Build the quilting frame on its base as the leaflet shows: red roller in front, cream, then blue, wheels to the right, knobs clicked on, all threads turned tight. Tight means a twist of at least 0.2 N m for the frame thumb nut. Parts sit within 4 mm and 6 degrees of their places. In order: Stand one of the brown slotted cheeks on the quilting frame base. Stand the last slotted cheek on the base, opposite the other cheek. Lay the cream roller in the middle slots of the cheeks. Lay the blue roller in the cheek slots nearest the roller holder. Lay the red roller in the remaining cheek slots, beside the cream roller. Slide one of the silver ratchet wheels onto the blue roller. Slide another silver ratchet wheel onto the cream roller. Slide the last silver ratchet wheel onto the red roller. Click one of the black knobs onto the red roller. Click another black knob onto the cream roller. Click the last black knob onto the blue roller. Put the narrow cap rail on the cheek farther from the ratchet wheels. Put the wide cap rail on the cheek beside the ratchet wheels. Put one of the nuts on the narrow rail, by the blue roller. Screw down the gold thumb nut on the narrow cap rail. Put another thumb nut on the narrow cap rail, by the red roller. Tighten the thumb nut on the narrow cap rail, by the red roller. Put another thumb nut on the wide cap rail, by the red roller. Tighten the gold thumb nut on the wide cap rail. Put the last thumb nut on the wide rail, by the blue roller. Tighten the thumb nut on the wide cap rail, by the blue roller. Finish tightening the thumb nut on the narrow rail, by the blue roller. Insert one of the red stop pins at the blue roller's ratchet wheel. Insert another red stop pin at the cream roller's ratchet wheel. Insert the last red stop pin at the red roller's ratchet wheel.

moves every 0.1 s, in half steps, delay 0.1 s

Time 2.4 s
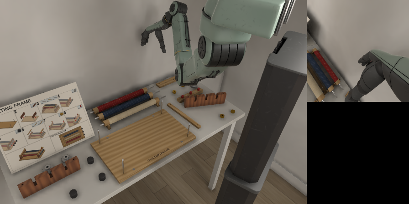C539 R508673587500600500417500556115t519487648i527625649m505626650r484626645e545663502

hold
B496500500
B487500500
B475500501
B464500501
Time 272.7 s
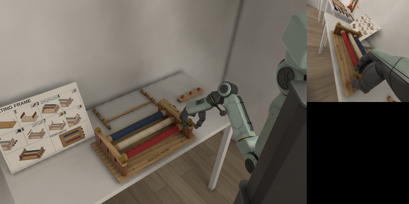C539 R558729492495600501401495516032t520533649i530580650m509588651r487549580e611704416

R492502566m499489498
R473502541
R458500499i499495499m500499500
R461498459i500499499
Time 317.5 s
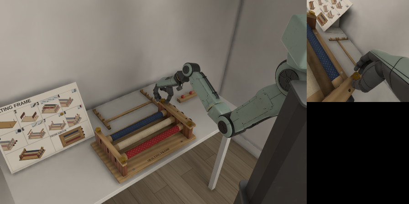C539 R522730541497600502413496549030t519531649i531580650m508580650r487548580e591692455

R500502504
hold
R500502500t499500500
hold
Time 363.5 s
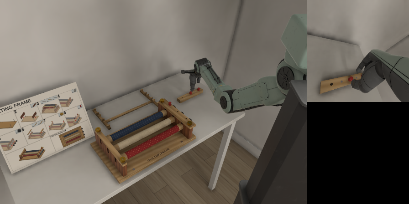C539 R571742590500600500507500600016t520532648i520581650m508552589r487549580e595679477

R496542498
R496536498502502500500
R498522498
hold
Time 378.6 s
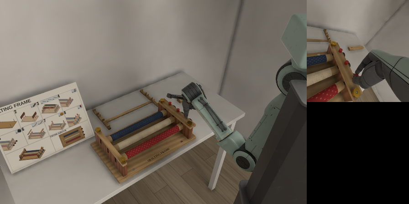C539 R552726508499600501533499594001t521543649i521571650m508554576r487552567e603703421

R500518500t501515495
R500518500
R500512500
hold
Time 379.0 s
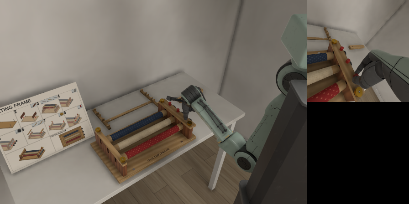C539 R552730508499600501533499594001t520543649i521571650m508554576r487552567e604703420

hold
hold
Rt501507498i502492498
Rt501500500i500499500
Rt500499500i500501500
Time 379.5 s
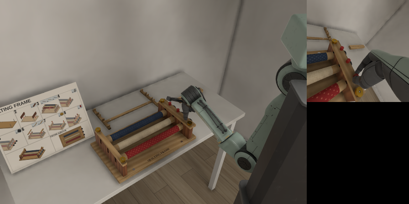C539 R552730508499600501533499594001t520543649i521572650m508554576r487552567e604703420

hold
Rt500499500i500501500
hold
Rt500495499i499505499m500500501r500500501
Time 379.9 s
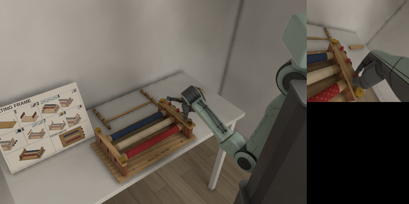C539 R552730508499600501533499594004t520540649i521573651m508554576r487552567e604703420

Rt500491499i499508499m500501504r500498505
Rt500489500i499510499m500498508r500497508
Rt500490500i499509500m500499505r500497508
Ri499505500m499499508r500499506
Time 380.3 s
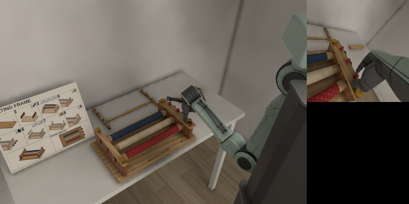C539 R552730508499600501533499594018t520531648i520582650m508553582r487549574e604703420

Rm499500506r500500504
Rm500500506r500500503
hold
R500488500
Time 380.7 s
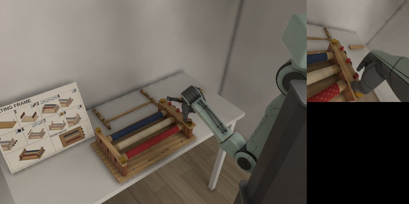C539 R552730508499600501533499594023t520527648i520586650m508552588r487549579e604703420

R500470502
R496452508
R493438516
R487428524
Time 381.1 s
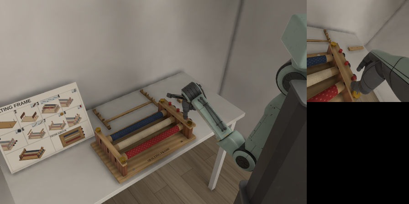C539 R552724509499600502533499594024t520527648i520586650m508553589r487549579e602703422

R485420531
R485424531
R487438524
R493458516
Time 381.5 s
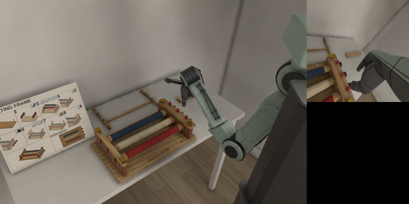C539 R549707515499600502533499594024t520527648i520586650m508553589r487549579e592700433

hold
R500496502
R500500500
hold
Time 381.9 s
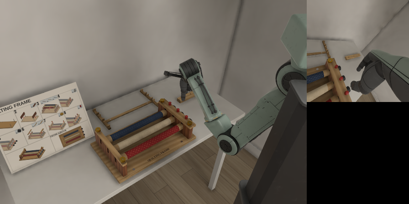C539 R548702517499600501533499594024t520527648i520586650m508553589r487549579e589698437

hold
hold
hold
hold
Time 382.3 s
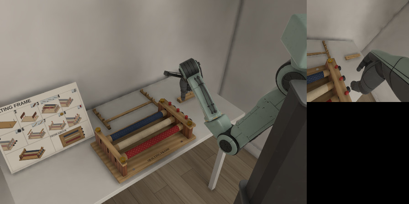C539 R548702517499600501533499594024t520527648i520586650m508553589r487549579e589698437

hold
hold
hold
hold
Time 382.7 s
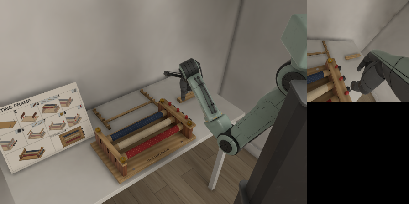C539 R548702517499600501533499594024t520527648i520586650m508553589r487549579e589698437

done
